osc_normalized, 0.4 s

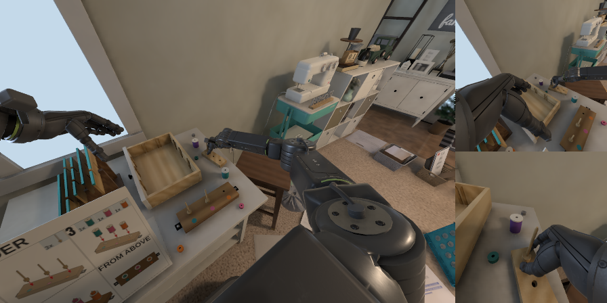R 672 -298 36, 20 40 -90, 89 -45 0, 14, tips 13 20 104, 13 58 106, 5 36 62, -8 34 55, -18 33 50. L 499 22 372, -20 -46 -87, -92 40 0, 81, tips 13 10 103, 18 -89 104, 3 -90 105, -11 -90 102, -24 -88 86. Base. Head -34 44. Camera 122 -47 605, 59 -41 -70, -56 -83 0

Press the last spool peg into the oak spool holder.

[0.000, 0.000, 0.000, 0.000, 0.000, 0.000, 0.90, 0.001, 0.035, 0.000, 0.000, -0.038, -0.001, 0.000, 0.000, 0.000, 0.000, 0.000, 0.000, 0.000, 0.000, 0.000, 0.000, 0.000, 0.000, 0.000, 0.000, 0.000, -1.00, 0.000, 0.000, 0.000, 0.000, 0.000, 0.000, 0.000, 0.000, 0.000, 0.000, 0.000, 0.000, 0.000, 0.000, 0.000, 0.000, 0.000, 0.000, 0.000, 0.000]
